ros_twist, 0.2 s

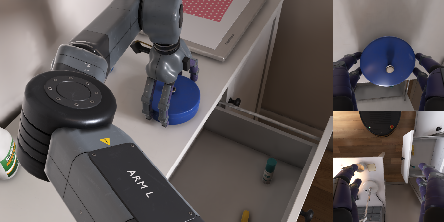R 524 104 1112, 0 0 -100, 0 100 0, 151, tips 22 -87 176, 22 87 176, -22 87 176, -22 -87 176. L 629 653 837, 11 0 -99, 99 0 11, 134, tips 23 78 177, 22 -76 176, -22 -76 176, -22 78 176. Camera -13 287 1629, 56 34 -75, 49 -87 -2

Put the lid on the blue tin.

right_twist: {linear: {x: 0.000, y: 0.001, z: 0.000}, angular: {x: 0.00, y: 0.00, z: 0.00}}
right_gripper: {position: 0.151}
right_thumb: {thumb_x: 0.000, thumb_y: 0.000, thumb_z: 0.000}
right_index: {index_x: 0.000, index_y: 0.000, index_z: 0.000}
right_middle: {middle_x: 0.000, middle_y: 0.000, middle_z: 0.000}
right_ring: {ring_x: 0.000, ring_y: 0.000, ring_z: 0.000}
left_twist: {linear: {x: 0.000, y: -0.003, z: -0.018}, angular: {x: -0.03, y: -0.19, z: 0.00}}
left_gripper: {position: 0.139}
left_thumb: {thumb_x: 0.000, thumb_y: 0.013, thumb_z: -0.005}
left_index: {index_x: 0.000, index_y: -0.022, index_z: -0.001}
left_middle: {middle_x: 0.000, middle_y: -0.018, middle_z: -0.004}
left_ring: {ring_x: 0.000, ring_y: 0.012, ring_z: -0.001}
